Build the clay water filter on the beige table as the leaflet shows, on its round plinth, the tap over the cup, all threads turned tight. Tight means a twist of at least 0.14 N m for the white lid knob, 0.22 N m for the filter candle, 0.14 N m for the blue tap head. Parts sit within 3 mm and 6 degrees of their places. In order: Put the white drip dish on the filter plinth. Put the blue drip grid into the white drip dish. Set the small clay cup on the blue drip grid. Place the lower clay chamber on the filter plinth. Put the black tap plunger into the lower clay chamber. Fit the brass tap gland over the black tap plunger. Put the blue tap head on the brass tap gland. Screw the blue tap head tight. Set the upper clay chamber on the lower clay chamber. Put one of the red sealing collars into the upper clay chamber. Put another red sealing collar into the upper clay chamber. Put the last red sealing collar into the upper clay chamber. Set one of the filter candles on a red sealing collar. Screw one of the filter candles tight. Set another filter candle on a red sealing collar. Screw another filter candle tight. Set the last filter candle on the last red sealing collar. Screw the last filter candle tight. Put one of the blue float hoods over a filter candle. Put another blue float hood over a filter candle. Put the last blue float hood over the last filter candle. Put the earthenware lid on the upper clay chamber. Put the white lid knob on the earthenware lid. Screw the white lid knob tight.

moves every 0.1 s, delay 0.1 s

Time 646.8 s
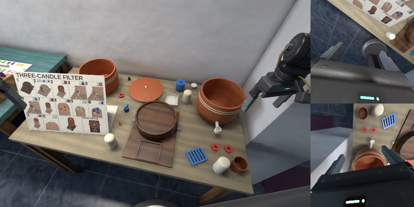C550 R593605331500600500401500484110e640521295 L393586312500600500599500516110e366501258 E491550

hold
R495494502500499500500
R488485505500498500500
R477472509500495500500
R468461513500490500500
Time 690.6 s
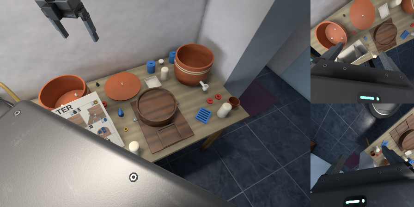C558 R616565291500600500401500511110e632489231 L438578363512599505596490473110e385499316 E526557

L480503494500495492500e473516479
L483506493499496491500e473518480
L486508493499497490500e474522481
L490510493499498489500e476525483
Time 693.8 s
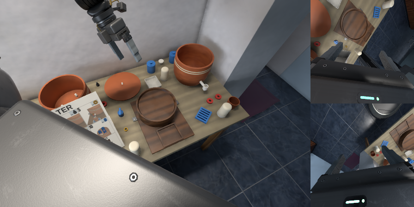C558 R616565291500600500401500511110e632489231 L478594356539589479566456439110e396528341 E526557

L484490514507497513500e514468496
L483488514507496512500e513469494
L482489513506496511500e511472493
L481489512506496510500e509475493
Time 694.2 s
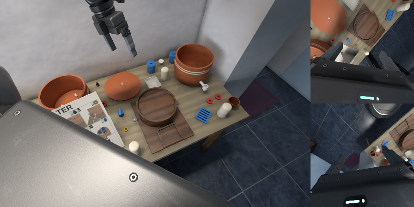C558 R616565291500600500401500511110e632489231 L472590362524596488575474439110e401516340 E526557

L480490510505496510500e508477492
L479490507504495510500e506480492
L479492505503495509500e504483492
L481493504503496507500e503485493
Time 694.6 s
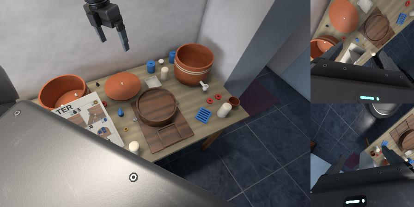C558 R616565291500600500401500511110e632489231 L464586366511599496581489443110e404506337 E526557

L483494503502497506500e502488494
L486495502502498505500e502491495
L490497501501498504500
L495499500
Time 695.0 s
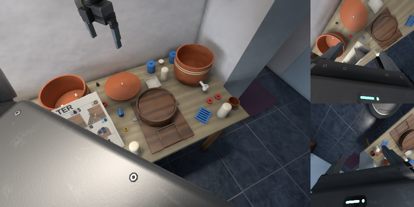C557 R616565291500600500401500511110e632489231 L457583367502600499584498446110e405502334 E526557

L498499500
hold
hold
hold
L506510505
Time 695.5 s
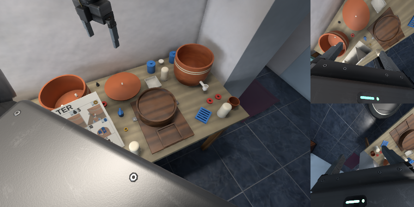C558 R616565291500600500401500511110e632489231 L456583367500600500585500447110e405501334 E526557

L514521510500501500500
L522535517500505500500
L528543522500508500500e530524527
L532549524501510500500e534530529
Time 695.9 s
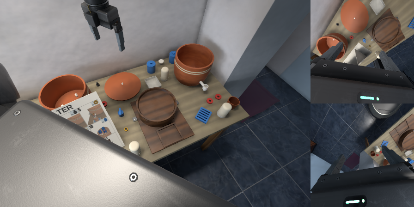C557 R616565291500600500401500511110e632489232 L460590371500600499584500445110e410504339 E526557

L533550524501511500500e535537529
L532550524501512500500e536538526
L532550525501512500500e537543524
L532550525501512499500
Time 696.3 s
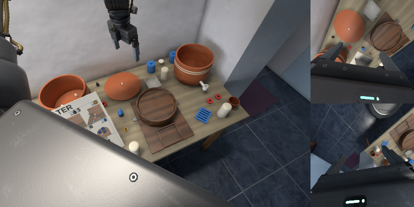C558 R616565291500600500401500511110e632489231 L473610380499600500575500434110e424518350 E526557

L533551524500512499500e540542516
L533551525501513500500e543541512
L532551524501513500500
L530552522501512500500
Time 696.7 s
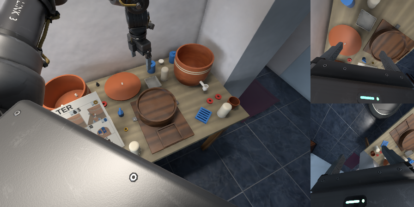C558 R616565291500600500401500511110e632489231 L485630390499600500563500422110e441534357 E526557

L526555520501512500500e544550501
L520557515501511500500e538552496
L513557511501509499500
L507547506501506499500
